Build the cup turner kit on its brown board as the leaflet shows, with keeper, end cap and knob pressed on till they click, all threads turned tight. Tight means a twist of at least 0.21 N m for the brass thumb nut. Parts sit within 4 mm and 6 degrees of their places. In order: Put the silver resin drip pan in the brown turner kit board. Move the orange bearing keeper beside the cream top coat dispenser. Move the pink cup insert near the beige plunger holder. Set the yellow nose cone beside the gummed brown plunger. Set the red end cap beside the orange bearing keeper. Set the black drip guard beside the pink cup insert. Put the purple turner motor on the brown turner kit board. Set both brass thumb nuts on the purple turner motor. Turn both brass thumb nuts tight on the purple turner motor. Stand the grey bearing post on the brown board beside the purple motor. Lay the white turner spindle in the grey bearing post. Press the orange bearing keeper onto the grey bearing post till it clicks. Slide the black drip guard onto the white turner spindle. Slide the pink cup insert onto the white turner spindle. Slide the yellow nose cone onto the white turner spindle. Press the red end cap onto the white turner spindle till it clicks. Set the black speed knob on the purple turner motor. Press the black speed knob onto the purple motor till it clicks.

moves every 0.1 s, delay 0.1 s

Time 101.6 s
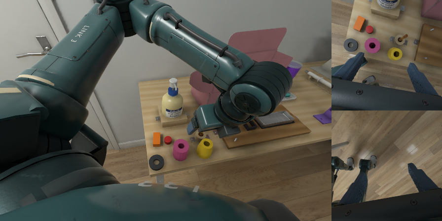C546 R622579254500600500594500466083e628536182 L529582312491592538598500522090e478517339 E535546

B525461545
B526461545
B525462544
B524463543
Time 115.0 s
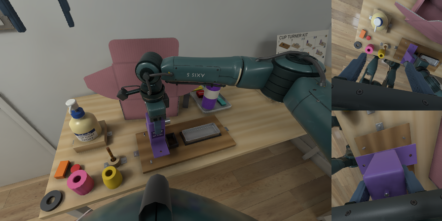C544 R490598331501600500471500596056e564541315 L438522335500600500591500541080e399495278 E497544

hold
hold
hold
hold
R490502497
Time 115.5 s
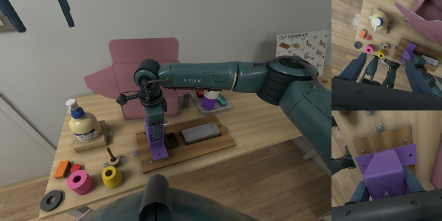C544 R490601331501600500471500596056e563543315 L438522335500600500591500541080e398495278 E497544

R481505493500499500500
R480507493
R485507495500500501500
R492506498
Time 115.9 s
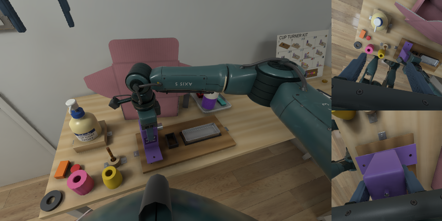C544 R484604329501600500470500595056e557544315 L438522335500600500591500541080e398495278 E497544

R498505499
R500506499
R500506500
R500503500
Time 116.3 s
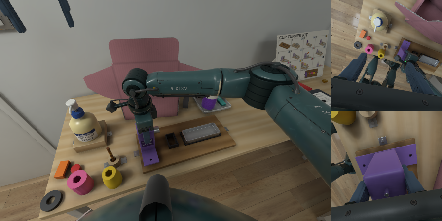C544 R482607328500600500470500596056e556546315 L438522335500600500591500541080e398495278 E497544

R500500500
hold
hold
R500504500
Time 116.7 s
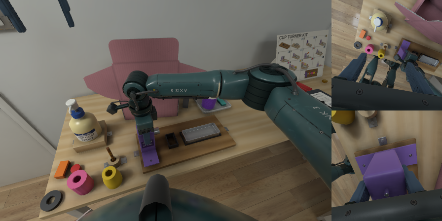C544 R482608328500600500470500596056e556547315 L438522335500600500591500541080e398495278 E497544

R500509500
R500510500
R500507500
R500504500
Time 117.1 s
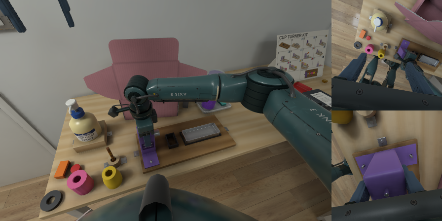C544 R482611328500600500470500596056e555548315 L438522335500600500591500541080e398495278 E497544

hold
R501503500
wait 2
R501501500
R500500500499500500516
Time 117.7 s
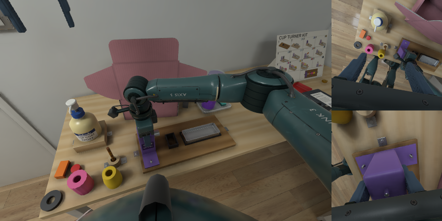C544 R482612328500600501470499595056e555548315 L438522335500600500591500541080e398495278 E497544

hold
hold
hold
hold
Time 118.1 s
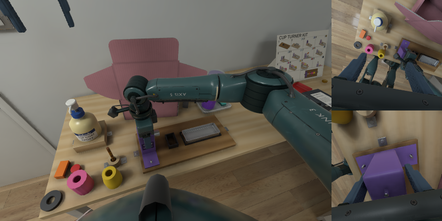C544 R481612328500600500470500595072e555548315 L438522335500600500591500541080e398495278 E497544

hold
R501486500
R501471500
R502461501
R507461501500502500500
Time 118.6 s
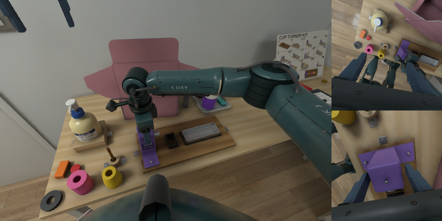C544 R482601328500600500470500595072e556543316 L438522335500600500591500541080e398495278 E497544

R527473505500508500500
R550488509500514500500
R562496511500517500500
R563498511500517500500
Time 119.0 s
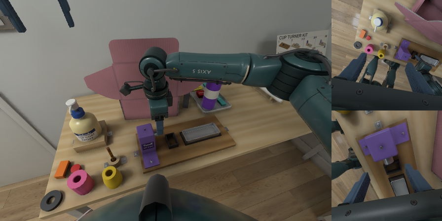C544 R497594331500600500484500599072e567539315 L438522335500600500591500541080e398495278 E497544

R561498510499517500500
R561499510499517499500
R563499511500518499500
R562499511500517500500e544497474
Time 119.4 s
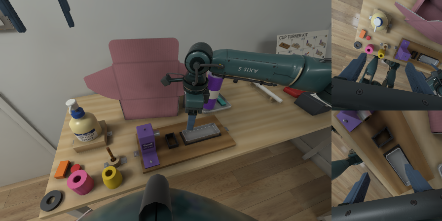C544 R524593335500600500510500599072e591539308 L438522335500600500591500541080e398495278 E497544

R557498510500516500500e538496474
R551498509500514499500
R539499507500511499500
R527499505500507500500
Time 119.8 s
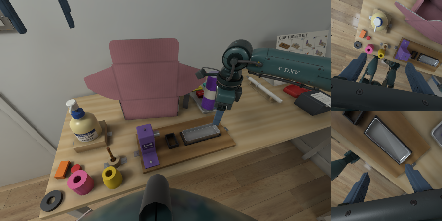C544 R548593339500600500533500595072e608539297 L438523335500600500591500541080e398495278 E497544

R514500503500504500500
hold
R500500500
hold
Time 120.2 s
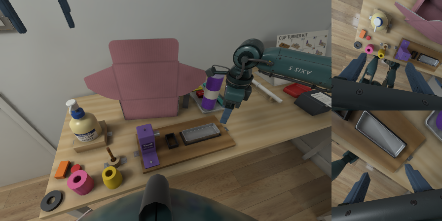C544 R553593340500600500538500593072e612539293 L438523335500600500591500541080e398495278 E497544

hold
B500499500
B501497500
B502495500
B503493500
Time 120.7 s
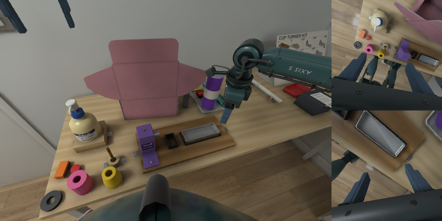C544 R553592340500600500538500593072e612539293 L438523335500600500591500541080e398495278 E497544

B503491499
B504490499
B505488499
B505485500
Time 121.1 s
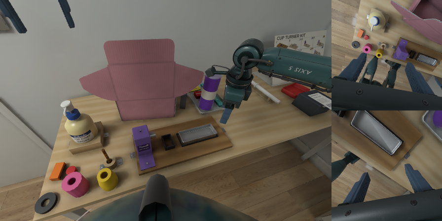C544 R553592340500600500538500593072e612539293 L438523335500600500591500541080e398495278 E497544

B506483499
B507482499
B507480499
B508478499
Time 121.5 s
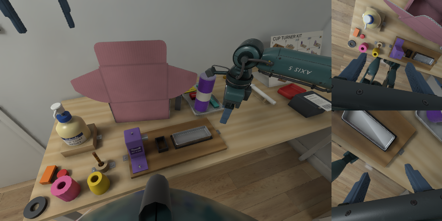C544 R553592340500600500537500593072e612539293 L438522335500600500591500541080e398495278 E497544

B509476499
B509475499
B510473499
B510472498
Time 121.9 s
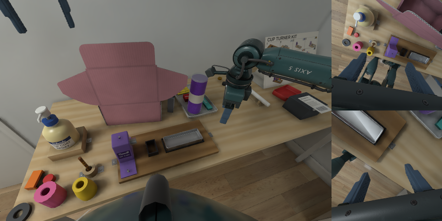C544 R553592340500600500537500593072e612539293 L438523335500600500591500541080e398495278 E497544

B511470498
B511469499
B512468499
B512467498
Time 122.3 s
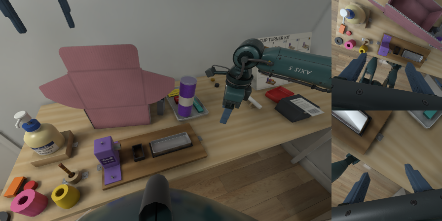C544 R553592340500600500538500593072e612539293 L438523335500600500591500541080e398495278 E497544

B513465498
B513464498
B514464498
B514462498
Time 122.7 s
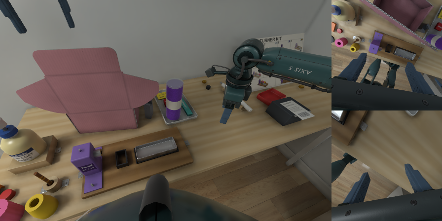C544 R553592340500600500538500593072e612539293 L438523335500600500591500541080e398495278 E497544

B514462498
B514461498
B514461498
B515460498
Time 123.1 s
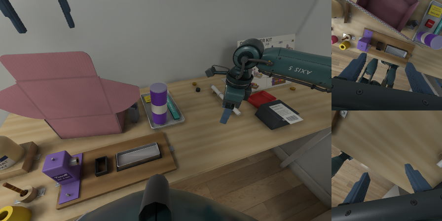C544 R553592340500600500538500593072e612539293 L438523335500600500591500541080e398495278 E497544

B515460498
B515460498
B515459498
B515459498
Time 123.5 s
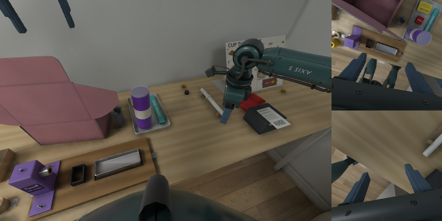C544 R553592340500600500538500593072e612539293 L438523335500600500591500541080e398495278 E497544

B515459498
B515459498
B515459498
B515459498
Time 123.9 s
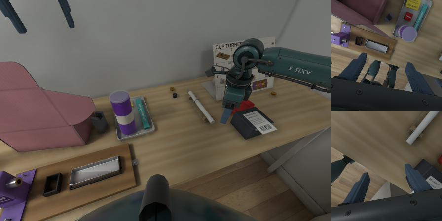C544 R553592340500600500538500593072e612539293 L438523335500600500591500541080e398495278 E497544

B515460498
B514461498
B514461499
B514462499
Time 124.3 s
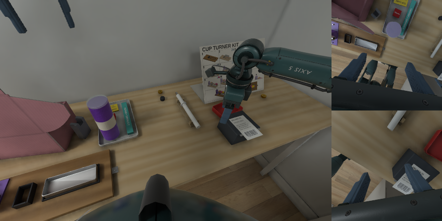C544 R553592340500600500537500593072e612539293 L438523335500600500591500541080e398495278 E497544

B514463498
B513463498
B513464498
B513466498
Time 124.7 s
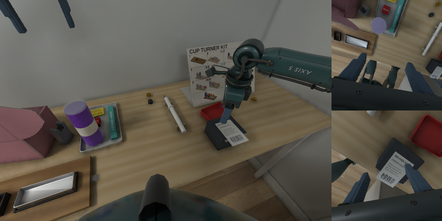C544 R553592340500600500538500593072e612539293 L438523335500600500591500541080e398495277 E497544

B512467498
B512468499
B511469499
B511470498
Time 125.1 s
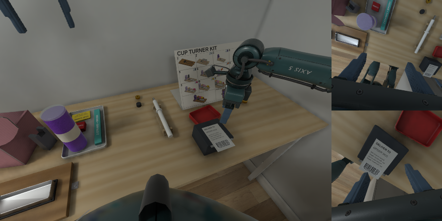C544 R553592340500600500538500593072e612539293 L438523335500600500591500541080e398495278 E497544

B510472498
B510474499
B509475499
B509477499
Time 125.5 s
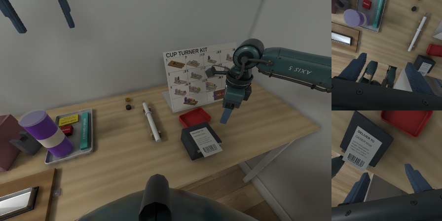C544 R553592340500600500537500593072e613539294 L438523335500600500591500541080e400495278 E497544

B508479499
B507480499
B506481499
B506484499
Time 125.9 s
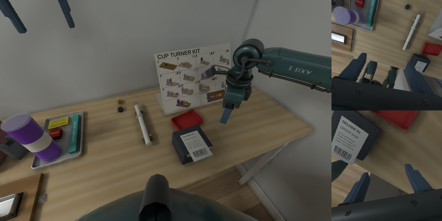C544 R553592340500600500538500593072e612539293 L438523335500600500591500541080e398495277 E497544

B506486499
B505488499
B504489500
B503491500
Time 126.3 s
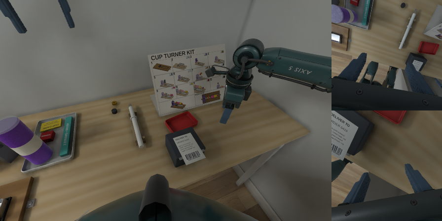C544 R553592340500600500537500593072e612539293 L438523335500600500591500541080e398495277 E497544

B502493500
B501496500
B501498500
hold
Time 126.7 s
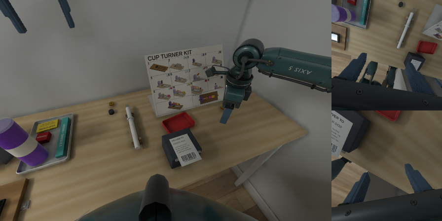C544 R553592340500600500537500593072e612539293 L438523335500600500591500541080e398495278 E497544

hold
hold
L498514508502501501471
L496529517505502502500
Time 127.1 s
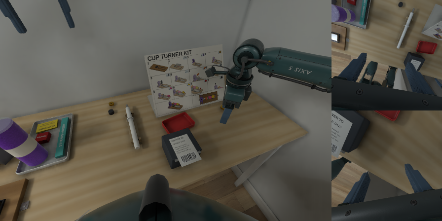C544 R553592340500600500538500593072e612539293 L438523335500600500591500541080e398495278 E497544

L493544526507503502500
L492553532508504502500e492519508
L492557534509505503500e494519509
L493557534509505503500e495521510
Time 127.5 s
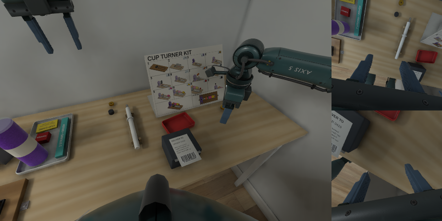C544 R553592340500600500537500593072e612539293 L435540345498600509593499538051e395502281 E497544

L493557534509505503500e496523511
L492557535510505503500e498524512
L492558535510505503500e500524513
L493557535510505503500e503525514
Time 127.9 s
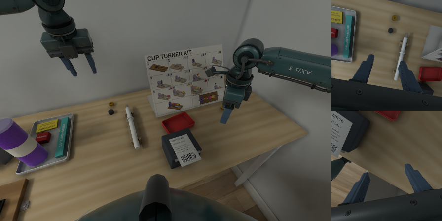C544 R553592340500600500537500593072e612539293 L432568362494597525595499530051e394514287 E497544

L493556534510504503500e505527515
L493556534510504502500e507527515
L492557535510505502500e510529516
L492556535509505503500e514532517
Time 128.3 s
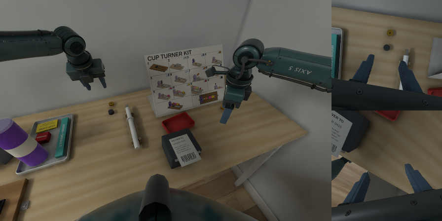C544 R553592340500600500538500593072e612539293 L429590375492593536597499524051e396523292 E497544

L494553532508504503500e516534516
L495548528507503502500e517530513
L496538521505502501500
L498526513
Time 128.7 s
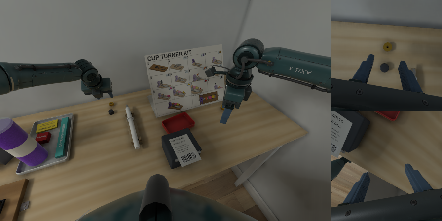C544 R553593340500600500538500593072e612539293 L426613389491588547598500518051e403537299 E497544

L500513507
hold
hold
hold
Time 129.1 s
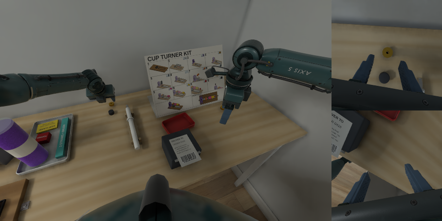C544 R553593340500600500537500593072e612539293 L425621392491587548598500518051e406543301 E497544

L499499500
L499501501
L501510505
L502520509
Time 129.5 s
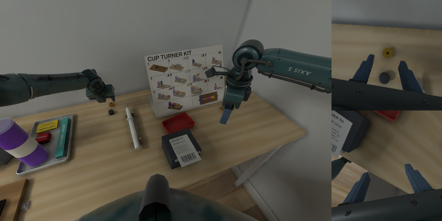C544 R553593340500600500538500593072e612539293 L425621393491587549598500518051e406543301 E497544

L501525512
L499524513
L499519510
L499512506
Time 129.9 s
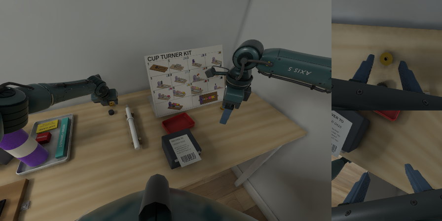C544 R553593340500600500538500593072e612539293 L425631398491587548598500518051e414552304 E497544

L500505503
L500502501
hold
hold
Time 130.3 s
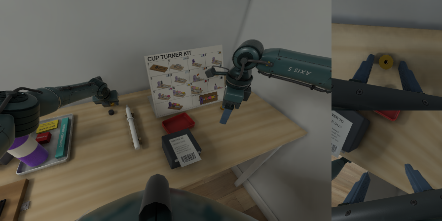C544 R553593340500600500537500593072e612539293 L425633399491587548598500518051e418556304 E497544

L500500500501500500460
L500500500501500500460
L499499500500500500460
L499499500500500500460
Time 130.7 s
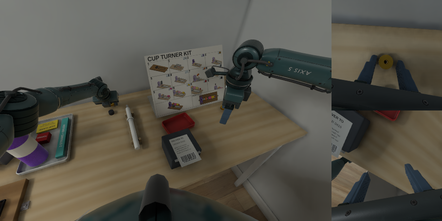C544 R553593340500600500538500593072e612539293 L425633399491587549598500518031e417556304 E497544

L500500500
hold
hold
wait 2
R505504510501507501478 L500485499
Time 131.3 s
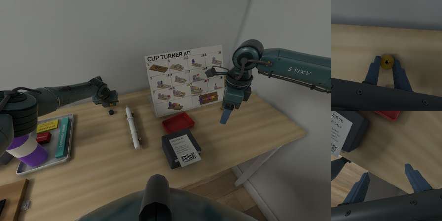C544 R553593340500600500538500593072e612539293 L425633399491587549598500518025e417556304 E497544

R510508520502515502500 L501469496499499500500
R515512528502522502500 L502457486500498500500e474461495
R517514534503527503500e498505502 L505453473500497500500e468453488
R519515538504530503500e495508505 L505450465499496500500e467454482
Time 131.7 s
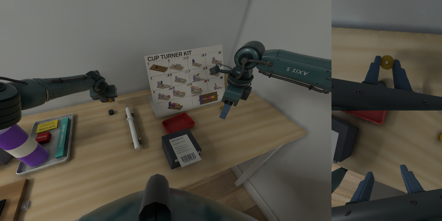C544 R557596348498600502555499583050e611541293 L426622396491587549598500519025e410546303 E497544

R521516541504531503500e492509507 L506447462499495500500e471458479
R521517542504531502500 L507448461499495500500e475462477
R521516542505532502500 L507447461500495500500e478465476
R522516542506532502500 L507447462499496500500e481470476
